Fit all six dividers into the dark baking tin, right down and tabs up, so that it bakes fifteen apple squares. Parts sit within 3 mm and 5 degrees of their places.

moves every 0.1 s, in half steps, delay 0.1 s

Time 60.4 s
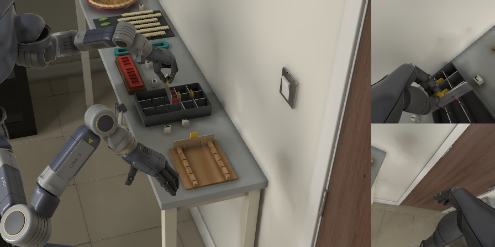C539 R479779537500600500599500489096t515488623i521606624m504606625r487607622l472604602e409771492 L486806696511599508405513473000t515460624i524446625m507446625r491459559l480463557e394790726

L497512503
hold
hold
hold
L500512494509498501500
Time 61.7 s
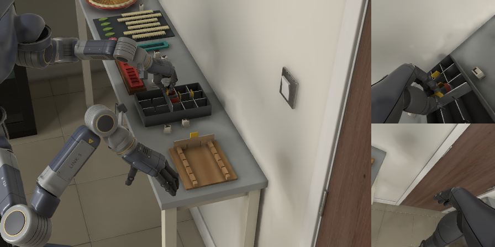C539 R479779537500600500599500489096t515488623i521606624m504606625r487607622l472604602e409771492 L486816695511598514406515470000t515460624i524446625m507446625r491459559l480463557e393795723

L495526508489500498500
L496528506490500497500
L497526503495500498500
L497520503497500499500
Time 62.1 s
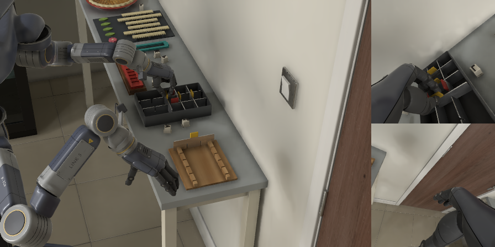C539 R479779537500600500599500489096t515488623i521606624m504606625r487607622l472604602e409771492 L486823696513599506406514469000t515460624i524446625m507446625r491459559l480463557e387799721

L498514501
L498506501
L497504499
hold
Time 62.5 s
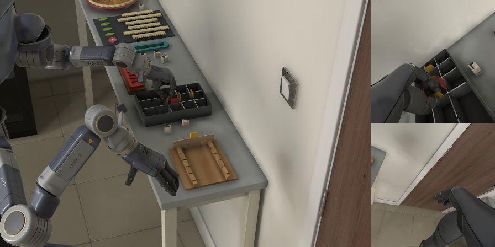C539 R479779537500600500599500489096t515488623i521606624m504606625r487607622l472604602e409771492 L485824696513599506406514469000t515460624i524446625m507446625r491459559l480463557e386800721

hold
Lt501489496i499505498m499505498l500501501
Lt500501500i500501500m500501500l500500501
Lt500501500i500499500m500499500l500499500
Lt500502500i500497500m500497500l500499499
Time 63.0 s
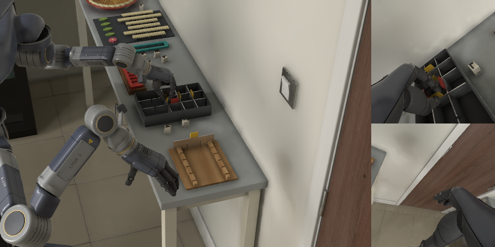C539 R479779537500600500599500489096t515488623i521606624m504606625r487607622l472604602e409771492 L485825696513599506406514469003t514463624i524445625m507444626r491459558l480463557e387800721

Lt500503500i500496500m500496500
Lt500503500i500496500m500496500l501500500
Li500497500m500497500r500500501l501500501
Lt501502500r500500503l500499501
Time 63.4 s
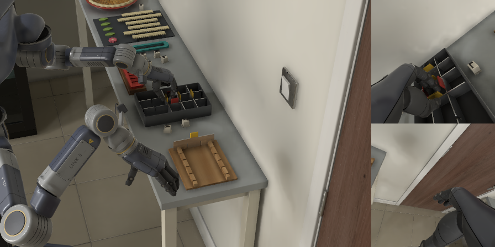C539 R479779537500600500599500489096t515488623i521606624m504606625r487607622l472604602e409771492 L485825696513599506406514469010t514466624i524441625m506440626r491459559l480463557e386800721

Lr499500504l499499502
Lr499500504l499499502
L498486501l500499501
L498462501r500500502
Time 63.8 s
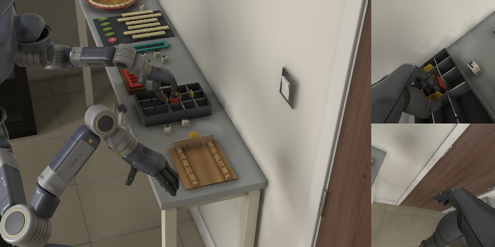C539 R479779537500600500599500489096t515488623i521606624m504606625r487607622l472604602e409771492 L485824696513599506406514469012t515466624i524440625m506440626r490459563l478462559e387799721

L502444489500510500500r500500502
L511438468500528500500e531456525
L520452452500542500500
L525478443501550502500r500501501
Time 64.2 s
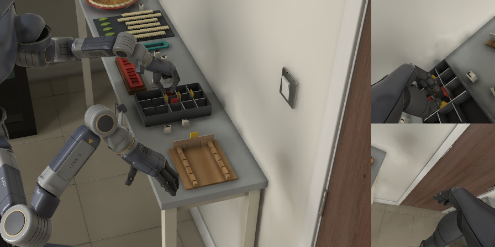C539 R479779537500600500599500489096t515488623i521606624m504606625r487607622l472604602e409771492 L488812690513599504402514487012t515466624i524440625m506440626r490459565l479461559e393792725

L526496441501552502500
L526500441500552500500r500501501
L524500439498554501500
L524498439499554503500e546478497
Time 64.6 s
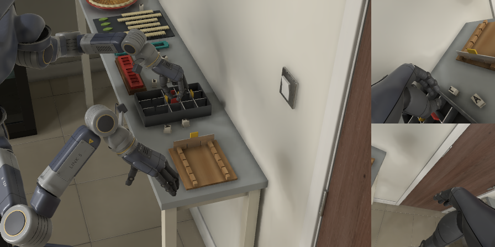C539 R479779537500600500599500489096t515488623i521606624m504606625r487607622l472604602e409771492 L495812676512599498405512528012t515466624i524440625m506439626r490460566l479461559e401788725

L526498439501554502500e553478493
L528500438500554500500e558484484
L526500439500554500500
L526500439501554502500
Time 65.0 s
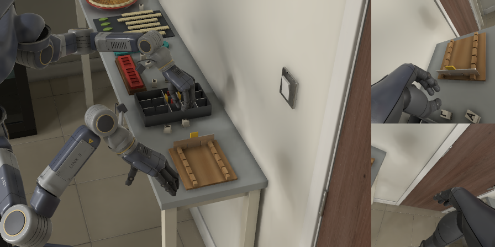C539 R479779537500600500599500489096t515488623i521606624m504606625r487607622l472604602e408771492 L502812661509599494428510568012t515466624i524440625m506439626r490460566l479461559e413784722

L526500439501554502500
L526500439500554500500
L523500444498550501500
L518504452500542500500
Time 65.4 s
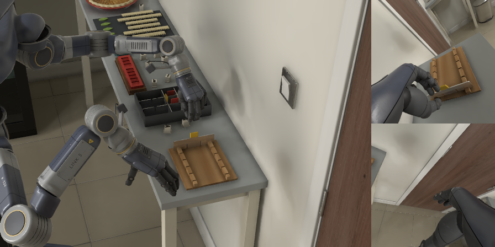C539 R479779537500600500599500489096t515488623i521606624m504606625r487607622l472604602e408771492 L507812649504599491456510589012t515466624i524440625m506439626r490460566l479461559e429782713

L512510465500530500500
L507516480500516500500e524496478
L501516491500508500500
hold
